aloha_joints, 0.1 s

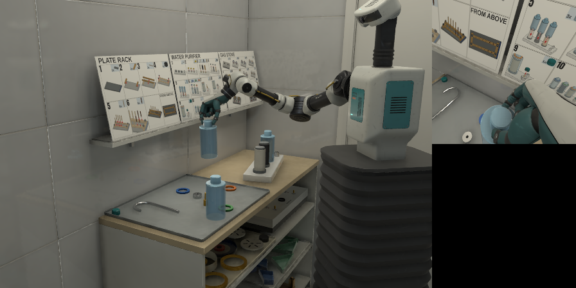R joints 18 63 106 55 -73 56, 513 -471 322, 23 35 -91, 84 -54 0, 22, tips 14 21 124, 15 70 125, 6 45 62, -10 43 56, -22 42 51. Torso joints 425. Base. Camera 764 1294 654, -16 -96 -24, -99 16 0
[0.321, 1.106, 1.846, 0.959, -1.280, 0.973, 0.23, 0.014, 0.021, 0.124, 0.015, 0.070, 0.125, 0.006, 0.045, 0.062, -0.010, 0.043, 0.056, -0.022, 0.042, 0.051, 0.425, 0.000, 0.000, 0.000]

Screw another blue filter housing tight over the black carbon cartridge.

[0.490, 1.038, 1.790, 0.971, -1.441, 0.802, 0.07, 0.016, 0.035, 0.121, 0.017, 0.056, 0.122, 0.006, 0.045, 0.063, -0.010, 0.042, 0.056, -0.021, 0.042, 0.051, 0.425, 0.000, 0.000, 0.000]
